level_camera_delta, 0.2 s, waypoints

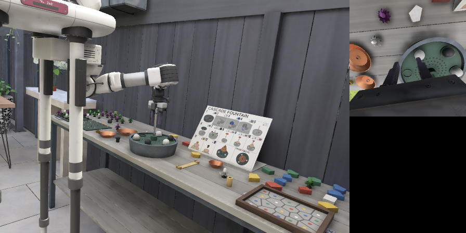R -83 302 1476, 0 100 0, 82 1 -58, 44. Base. Camera 446, 2 17 98, 99 -11 0

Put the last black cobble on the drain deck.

R500501500500502500500 B502525500
